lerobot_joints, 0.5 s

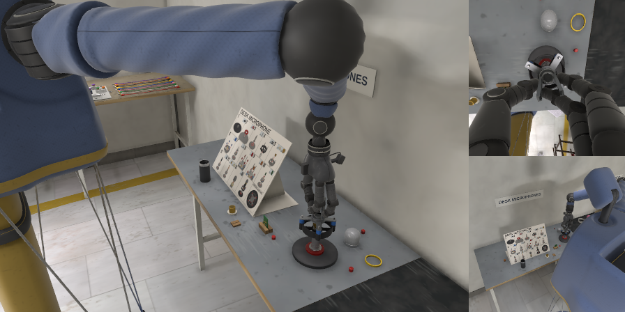R joints 102 65 -125 111 -67 -6 -121, 631 -498 173, 1 -4 -100, -26 -97 4, 13, tips 0 -23 176, 15 26 178, -15 -3 173. Torso joints 871. Base. Camera -54 -1106 797, 49 74 -45, 82 -57 -3
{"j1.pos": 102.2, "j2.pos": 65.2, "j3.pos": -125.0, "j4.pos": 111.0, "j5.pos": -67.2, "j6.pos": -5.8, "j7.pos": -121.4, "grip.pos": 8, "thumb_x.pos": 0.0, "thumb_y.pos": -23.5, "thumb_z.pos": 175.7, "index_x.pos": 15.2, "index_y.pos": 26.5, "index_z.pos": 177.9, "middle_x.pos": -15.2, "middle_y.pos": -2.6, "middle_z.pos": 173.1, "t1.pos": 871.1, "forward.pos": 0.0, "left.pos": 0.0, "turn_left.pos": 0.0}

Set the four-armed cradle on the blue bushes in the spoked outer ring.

{"j1.pos": 102.2, "j2.pos": 65.2, "j3.pos": -125.0, "j4.pos": 111.1, "j5.pos": -67.2, "j6.pos": -5.8, "j7.pos": -121.3, "grip.pos": 21, "thumb_x.pos": 0.0, "thumb_y.pos": -32.2, "thumb_z.pos": 175.9, "index_x.pos": 15.2, "index_y.pos": 34.6, "index_z.pos": 178.3, "middle_x.pos": -15.2, "middle_y.pos": 15.5, "middle_z.pos": 175.7, "t1.pos": 871.1, "forward.pos": 0.0, "left.pos": 0.0, "turn_left.pos": 0.0}
